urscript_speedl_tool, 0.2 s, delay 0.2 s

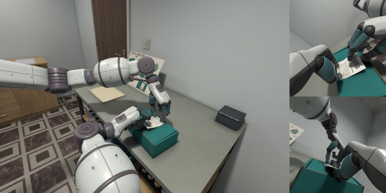R 22 399 487, 65 60 47, 57 -79 22, 9, tips 21 36 153, 23 78 155, 9 53 91. L 89 408 544, 2 100 0, -69 2 72, 13, tips 20 -35 154, 23 -83 155, 9 -54 93. Base. Camera 509, 3 48 88, 100 -5 0

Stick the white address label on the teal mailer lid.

speedl(in_tool([0.000, 0.000, 0.000, 0.00, 0.00, 0.00]), a=5) # right
rq_move(230) # right
set_thumb([0.000, 0.000, 0.000]) # right
set_index([0.000, 0.000, 0.000]) # right
set_middle([0.000, 0.000, 0.000]) # right
speedl(in_tool([0.015, 0.004, 0.000, 0.00, 0.00, 0.00]), a=5) # left
rq_move(224) # left
set_thumb([0.008, -0.002, 0.001]) # left
set_index([0.000, 0.005, 0.000]) # left
set_middle([0.000, 0.000, 0.000]) # left
set_base([0.000, 0.000, 0.00])
